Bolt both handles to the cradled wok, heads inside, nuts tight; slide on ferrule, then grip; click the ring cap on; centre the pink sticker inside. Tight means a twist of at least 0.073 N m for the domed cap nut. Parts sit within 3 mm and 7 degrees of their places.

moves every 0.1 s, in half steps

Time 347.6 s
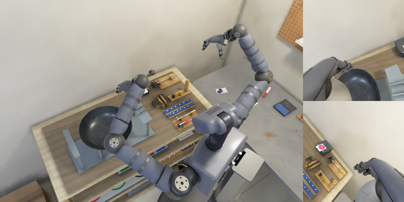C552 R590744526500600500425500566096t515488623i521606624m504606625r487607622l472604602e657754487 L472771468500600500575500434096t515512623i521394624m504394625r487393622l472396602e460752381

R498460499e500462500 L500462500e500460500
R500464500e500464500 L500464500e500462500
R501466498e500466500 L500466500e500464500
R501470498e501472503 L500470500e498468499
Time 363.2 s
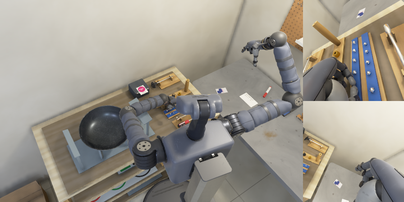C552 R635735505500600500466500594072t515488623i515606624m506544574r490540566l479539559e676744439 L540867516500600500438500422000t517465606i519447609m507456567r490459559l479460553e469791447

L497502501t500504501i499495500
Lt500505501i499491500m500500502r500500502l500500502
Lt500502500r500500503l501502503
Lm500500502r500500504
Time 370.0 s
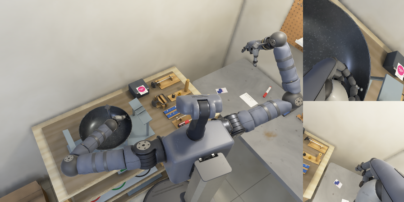C552 R634735505500600500466500594072t515488623i515606624m506544574r490540566l479539559e676744439 L459828470565546560572438470000t517464606i519447608m507455564r490457556l479458552e412771364

L509504509489502510500
L507504508491502509500
L506504505
L505502504
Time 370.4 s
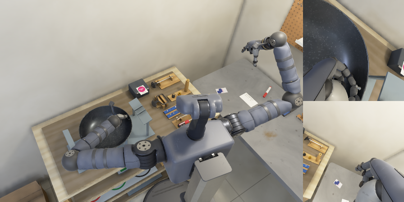C552 R635735505500600500466500594072t515488623i515606624m506544574r490540566l479539559e676744439 L461829472563554556575440472000t517464606i519447608m507455564r490457556l479458552e412771370

hold
L502500501
L502500501
L502502501
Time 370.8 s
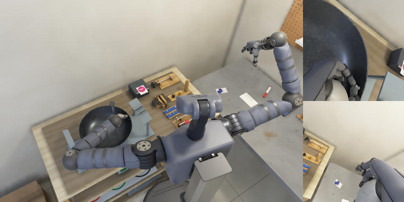C552 R635735505500600500466500594072t515488623i515606624m506544574r490540566l479539559e676744439 L462830472563554556576441472000t517464606i519447608m507455564r490457556l479458552e412771370

L500504500
Lt501495498m500499499l500500499
hold
L500502500
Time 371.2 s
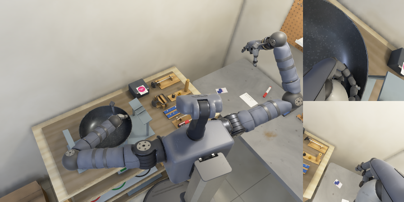C552 R635735505500600500466500594072t515488623i515606624m506544574r490540566l479539559e676744439 L462830472563554556575441472000t517464606i519447608m507454563r490457556l478458551e412772371

hold
L502498501
hold
hold
L502498501
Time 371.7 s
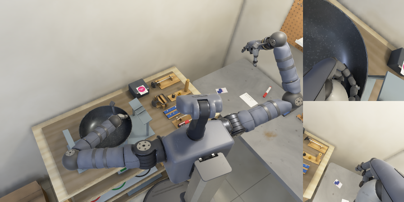C552 R635735505500600500466500594072t515488623i515606624m506544574r490540566l479539559e676744439 L462830472563554556576440472000t517464606i519447608m507454563r490457556l478458551e412772371

hold
hold
L500500500
L500502500
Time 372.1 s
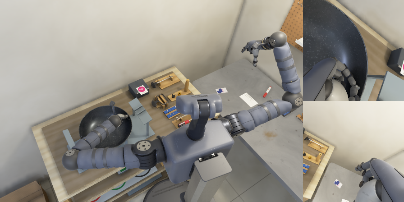C552 R634735505500600500466500594072t515488623i515606624m506544574r490540566l479539559e676744439 L462830472563554556575440472000t517464606i519447608m507454563r490457556l478458551e412772371

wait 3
L500500500
hold
hold
L502500501
L504502502
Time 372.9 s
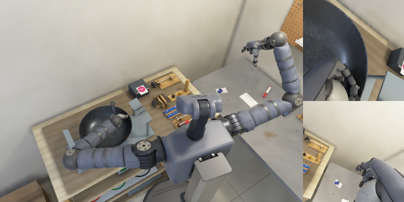C552 R635735505500600500466500594072t515488623i515606624m506544574r490540566l479539559e676744439 L462830473563554556575440472000t517464606i519447608m507454563r490457556l478458551e412772371

L503502503
L503502503
L503502503
L504502502
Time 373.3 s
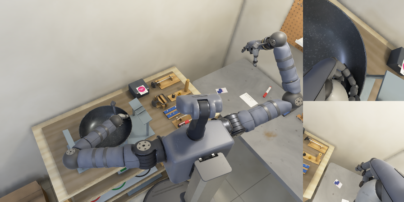C552 R635735505500600500466500594072t515488623i515606624m506544574r490540566l479539559e676744439 L463831473563554556575440472000t517464606i519447608m507454563r490457556l478458551e412772372

hold
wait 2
Lt500498499i501503498
Lt501500500i500501500
Lt500502500i500498500
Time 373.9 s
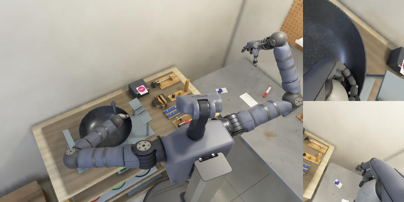C552 R635735505500600500466500594072t515488623i515606624m506544574r490540566l479539559e676744439 L463831473563554556575440472000t517464606i519447609m507454563r490457556l478458551e412773372

Lt500503500i499497500
Lt500504500i500495500
Lt500504500i499492500m500501504r500501502l500501503
Lt500501500m500502507r500503504
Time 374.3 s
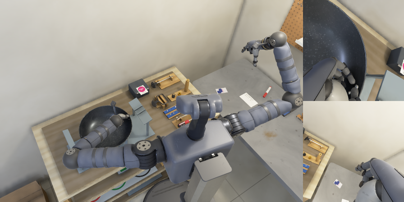C552 R635735505500600500466500594072t515488623i515606624m506544574r490540566l479539559e676744439 L463831473563554556575440472005t517468606i519442608m507455564r490457557l478459551e412773372

Li499496499m500502507r500502506l501502506
Lm499501507r500501503l500501504
Lr500500502l500500502
Lr500500502l500500502
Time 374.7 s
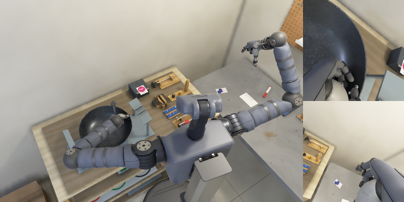C552 R635735505500600500466500594072t515488623i515606624m506544574r490540566l479539559e676744439 L463831473563554556575440472006t517468606i518438608m506457573r490459562l478460556e412773372

hold
Li500501500m500499501r500500502
L498498499t500502500i500498500r500500502l500500502
L494496495r500500502
L489492491l501500501
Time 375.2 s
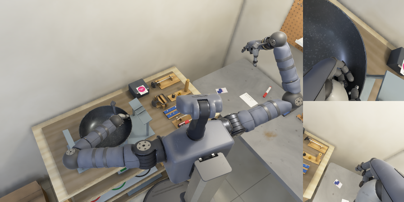C552 R635735505500600500466500594072t515488623i515606624m506544574r490540566l479539559e676744439 L462831473563554556575440472008t517469606i518436608m506456574r490460565l478461559e412772372

L482486485
L476476480
L466462474497504501500
L484462493495516506500
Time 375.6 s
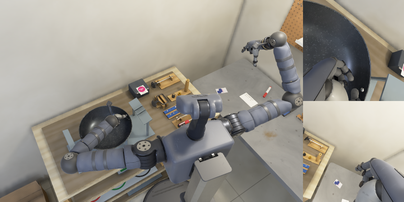C552 R635735505500600500466500594072t515488623i515606624m506544574r490540566l479539559e676744439 L457825469563555555575441472009t517470606i518436608m506456574r490460566l479461560e412769364

L523474528494532513500
L558486561490546517500
L577494578488552521500e503506629
L584500582489554524500e516498641
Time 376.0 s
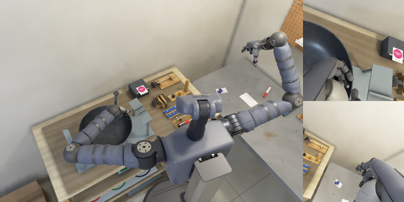C552 R634735505500600500466500594072t515488623i515606624m506544574r490540566l479539559e676744439 L467822478569565530571447453009t517470606i518436608m506456574r490460566l479461560e412769382

L585502575493554525500
L585504569497556525500
L586506567499556526500
L587512565501554527500
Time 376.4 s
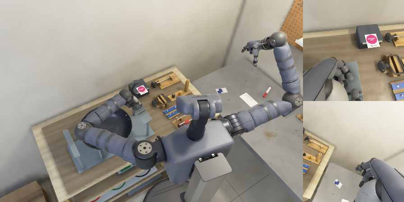C552 R634735505500600500466500594072t515488623i515606624m506544574r490540566l479539559e676744439 L485823493562579499555457428009t517470606i518436608m506456574r490460566l479461560e421769410

L588516562505554524500e565494604
L588522557507556523500
L586522552511556525500
L587526546513554524500
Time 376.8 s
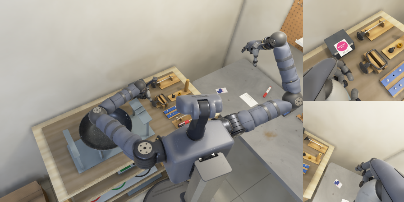C552 R635735505500600500466500594072t515488623i515606624m506544574r490540566l479539559e676744439 L504828505541589481527468409009t517470606i518436608m506456574r490460566l479461559e436769431

L585532540514554522500
L585538536518554519500e571514552
L586540532519554517500e572512545
L585542530521554516500e570518538
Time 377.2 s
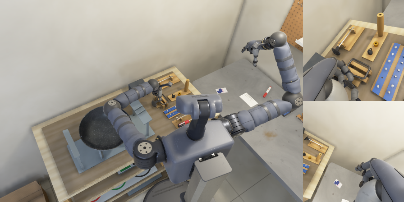C552 R635735505500600500466500594072t515488623i515606624m506544574r490540566l479539559e676744439 L522836513519596479491481402009t517470606i518436608m506456574r490460566l479461559e452772444

L585544525523554513500e567526530
L582548522524554511500e563532522
L581550519526556510500e562536517
L570554514524548506500e558538513
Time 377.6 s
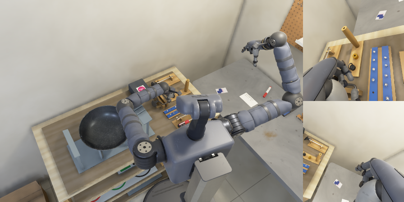C552 R635735505500600500466500594072t515488623i515606624m506544574r490540566l479539559e676744439 L540846519503600492453494412009t517470606i518436608m506456574r490460566l479461559e467778450

L552556512518536504500e550542507
L530554507510522502500e533550495
L512544503e518552489
L500526500e507536490
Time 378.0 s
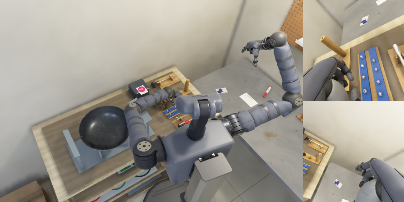C552 R635735505500600500466500594072t515488623i515606624m506544574r490540566l479539559e676744439 L548857521500600499437499422009t517470606i518436608m506456574r490460566l479461559e476788450

L496512498
L498502499
hold
hold
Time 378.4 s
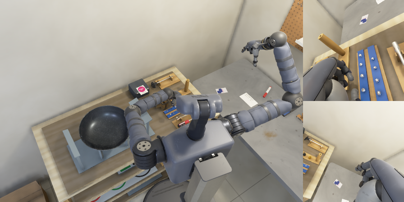C552 R635735505500600500466500594072t515488623i515606624m506544574r490540566l479539559e676744439 L547859521500600500438500422009t517470606i518436608m506456574r490460566l479461559e476790449

L501512498e504518495
L501528498502500501500e508534488
L502536496
L502536496
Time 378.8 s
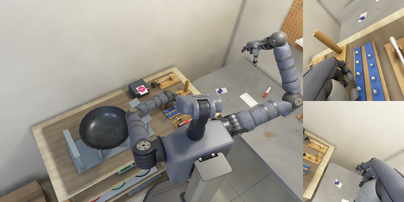C552 R635735505500600500466500594072t515488623i515606624m506544574r490540566l479539559e676744439 L547865521500600500438500422009t517470606i518436608m506456574r490460566l479461559e477795447

L501526498
L500514500
hold
hold
hold
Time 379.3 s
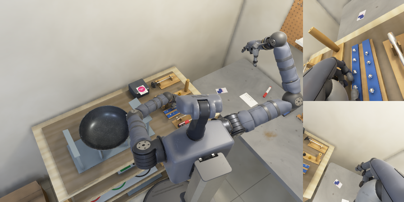C552 R635735505500600500466500594072t515488623i515606624m506544574r490540566l479539559e676744439 L548867520500600500438500422009t517470606i518436608m506456574r490460566l479461559e479797447

Lt500495500i500505500
hold
Li500505500
Li501505500
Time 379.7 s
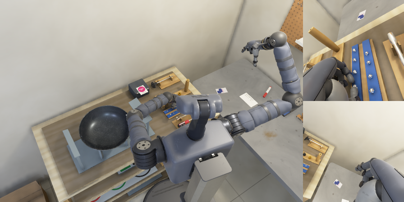C552 R635735505500600500466500594072t515488623i515606624m506544574r490540566l479539559e676744439 L548867521500600500438500422002t517465606i518440608m506456574r490460566l479461559e479797447

Lt500503500i501505500
Lt500504500i501505500
Li500505500
Lt500501500i500501500
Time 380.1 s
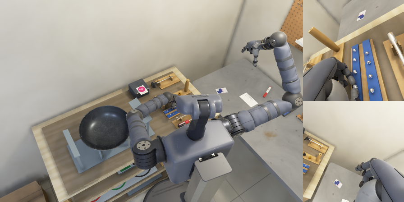C552 R635735505500600500466500594072t515488623i515606624m506544574r490540566l479539559e676744439 L547867521500600500438500422002t517469606i519446608m506456574r490460566l479461559e479797447

Lt500496499i500502498m500500499r500500499l500500499
Lt500497500i500503499m500500501r500500501l500501500
Lt500495500i500503500m500500501r500500501
Lt500499500i500501500
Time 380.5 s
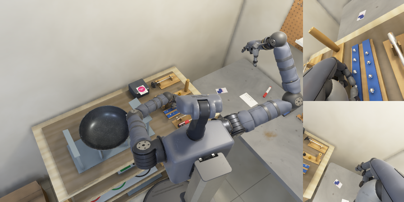C552 R635735505500600500466500594072t515488623i515606624m506544574r490540566l479539559e676744439 L547867521500600500438500422000t517466607i519447608m506456574r490460566l479461560e479797447

Lt500498498i500501498m500500498r500500498l500499498
Lm500500497r500500497l501500497
Lt501497499i501503499m500500497
Lm500500497r500500497l500500498
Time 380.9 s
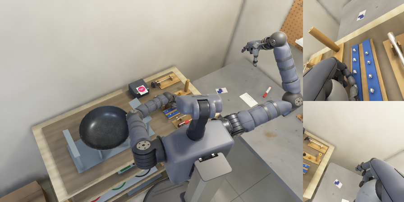C552 R635735505500600500466500594072t515488623i515606624m506544574r490540566l479539559e676744439 L547867520500600500438500422000t517465606i519447608m506456571r490460563l479461557e479797447

hold
Li500503498m500500497r500500497l500499498
hold
Lt500496498i500504497m500500497r500499498
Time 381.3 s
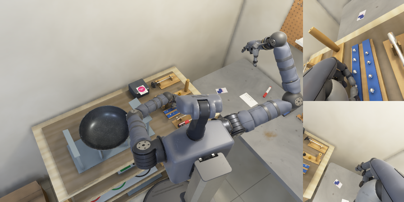C552 R635735505500600500466500594072t515488623i515606624m506544574r490540566l479539559e676744439 L547867521500600500438500422000t517465606i519448608m506456568r490460560l479460555e479797447

L501498498l500499499
Li501504498l500499499
L501496498t501495498i501505498m500499498r499499498l500499498
Lt502496498i501504498
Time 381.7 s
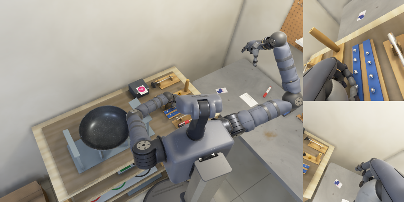C552 R635735505500600500466500594072t515488623i515606624m506544574r490540566l479539559e676744439 L547867520500600500438500422000t517464606i519449608m506456566r490458559l479459553e478797447

hold
hold
hold
hold
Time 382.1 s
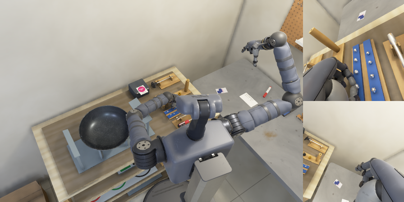C552 R635735505500600500466500594072t515488623i515606624m506544574r490540566l479539559e676744439 L548867520500600500438500422000t517464606i520449608m506455565r490458558l478459553e478797447

hold
L500502500t500498499i500502498m500500501l500500501
Lt500499500i500501500m500500501l500500501
L501502498t500501500i500499500m500500499l500500499
